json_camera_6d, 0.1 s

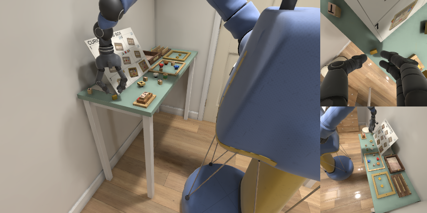R -230 -87 829, 0 83 55, 93 -20 31, 34, tips 0 -29 177, 15 27 178, -15 27 178. Base. Camera 1258, 1 -83 -56
{"arm": {"position": [-0.230, -0.087, 0.829], "rotation": [-0.369, -0.515, 0.774, 0.930, -0.203, 0.307], "gripper": 0.034, "thumb": [0.000, -0.029, 0.177], "index": [0.015, 0.027, 0.178], "middle": [-0.015, 0.027, 0.178]}, "base": [0.000, 0.000, 0.000]}

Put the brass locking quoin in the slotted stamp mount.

{"arm": {"position": [-0.230, -0.082, 0.833], "rotation": [-0.366, -0.520, 0.772, 0.930, -0.196, 0.310], "gripper": 0.034, "thumb": [0.000, -0.029, 0.177], "index": [0.015, 0.027, 0.178], "middle": [-0.015, 0.027, 0.178]}, "base": [0.000, 0.000, 0.001]}
